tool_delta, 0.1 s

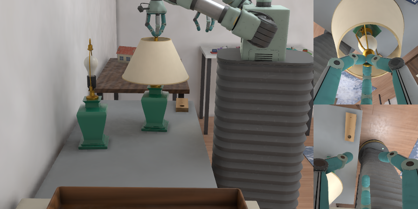R 267 250 2173, 0 100 0, 92 0 -38, 56, tips 0 -36 146, 31 18 147, -31 18 147. L 0 236 1837, 0 100 0, -93 1 37, 5, tips 0 10 145, 7 -4 143, -13 -4 145. Base. Camera 1421, 0 30 95, 100 -1 0

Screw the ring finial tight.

R500500500500500500501t500500500i500501500m500500500 L501502499500500552498t500501500i501499501m504499499 B500500500
